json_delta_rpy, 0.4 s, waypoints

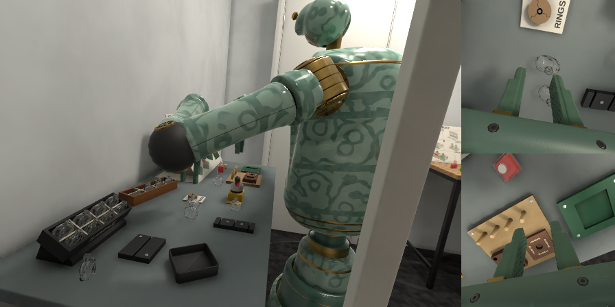R 441 -238 115, -1 0 -100, -1 -100 0, 30. L 408 195 96, 0 0 -100, -98 -20 -1, 30. Base. Camera -20 809 343, 42 -88 -21, -89 -45 8

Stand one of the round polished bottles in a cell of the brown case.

{"right": {"position": {"x": 0.0, "y": 0.0, "z": 0.1}}, "left": {"position": {"x": -19.5, "y": -1.4, "z": -15.8}, "rotation": {"roll": -0.2, "pitch": 0.5, "yaw": -4.4}}, "base": {"forward": 0.1, "left": 0.0, "turn_left": 0.0}}
